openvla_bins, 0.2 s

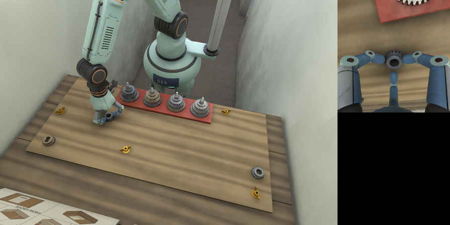R -261 14 849, -4 60 80, 59 66 -47, 41, tips 0 -29 133, 25 14 133, -24 14 132. Base. Camera 730, 3 -59 -81

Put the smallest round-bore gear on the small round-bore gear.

128 132 133 128 128 128 59 128 132 128 126 126 128 130 127 128 128 128 128
